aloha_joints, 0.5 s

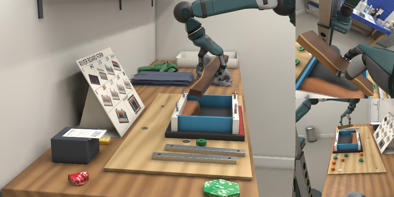R joints 78 41 61 109 -148, 136 -499 206, -30 -10 -95, 23 96 -17, 45, tips 15 17 124, 20 77 125, 4 77 126. Torso joints 595. Base. Camera 1697 -433 462, -96 -19 -23, -19 98 -1
[1.363, 0.710, 1.056, 1.910, -2.588, 0.47, 0.015, 0.017, 0.124, 0.020, 0.077, 0.125, 0.004, 0.077, 0.126, 0.595, 0.000, 0.000, 0.000]

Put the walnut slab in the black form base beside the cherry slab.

[1.363, 0.709, 1.056, 1.911, -2.588, 0.32, 0.018, 0.057, 0.111, 0.020, 0.050, 0.118, 0.004, 0.062, 0.121, 0.595, 0.013, 0.000, -0.002]
